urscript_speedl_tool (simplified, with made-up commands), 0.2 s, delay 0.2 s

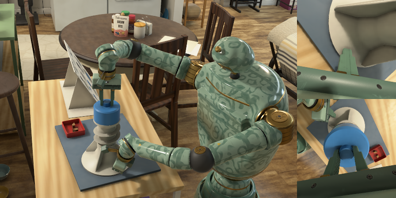R -125 816 1344, 0 100 0, -100 0 -4, 30. L -70 1089 1258, -23 90 38, 31 -30 90, 0. Base. Camera 1126, 3 51 86, 100 -5 0

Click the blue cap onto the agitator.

right: speedl(in_tool([0.000, 0.000, 0.000, 0.00, 0.00, 0.00]), a=5)
right: rq_move(118)
left: speedl(in_tool([0.000, 0.000, 0.000, 0.00, 0.00, 0.00]), a=5)
left: rq_move(176)
set_base([0.000, 0.000, 0.00])
